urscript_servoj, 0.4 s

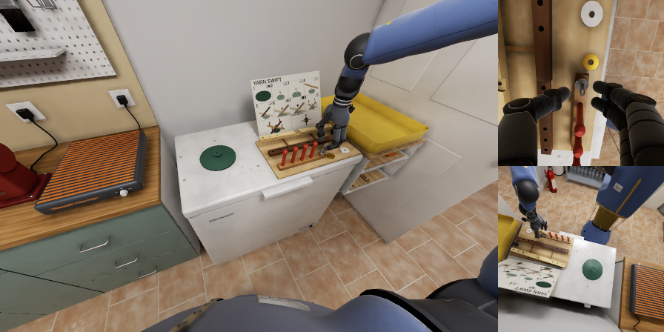R joints -42 138 30 111 -57 23 -51, 715 -395 102, 0 -1 -100, -95 -31 1, 36, tips 0 -30 176, 15 29 178, -15 29 178. Torso joints 606. Base. Head -4 46. Camera 136 -12 573, 69 -4 -72, -6 -100 0
servoj([-0.7408, 2.4025, 0.5309, 1.9331, -1.0034, 0.3969, -0.8872])
rq_move(194)
set_thumb([0.000, -0.030, 0.176])
set_index([0.015, 0.029, 0.178])
set_middle([-0.015, 0.029, 0.178])
set_torso([0.606])
set_base([0.000, 0.000, 0.0000])
set_head([-0.0615, 0.8020])

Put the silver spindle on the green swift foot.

servoj([-0.7903, 2.3891, 0.5374, 1.9349, -0.9825, 0.3526, -0.8835])
rq_move(195)
set_base([0.000, 0.000, -0.0004])
